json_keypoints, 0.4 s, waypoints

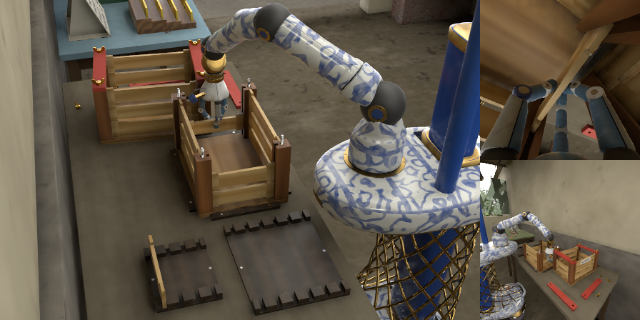R 386 -446 862, 2 6 -100, 1 -100 -6, 5, tips 0 -13 147, 6 7 143, -6 7 144. Base. Camera 748 1198 1953, -21 -78 -59, -97 26 0
{"arm": {"points": [383.8, -453.3, 982.0, 386.1, -433.6, 863.0, 386.4, -458.5, 861.5], "thumb": [0.0, -13.4, 146.9], "index": [5.9, 6.9, 143.5], "middle": [-5.9, 6.8, 143.6]}, "base": [0.0, 0.0, 0.000]}

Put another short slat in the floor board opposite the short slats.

{"arm": {"points": [384.3, -456.6, 953.5, 386.5, -437.5, 834.7, 386.8, -457.4, 833.2], "thumb": [0.0, 0.3, 140.0], "index": [-2.8, -1.7, 137.0], "middle": [2.7, -1.8, 137.1]}, "base": [0.3, -0.4, 0.000]}
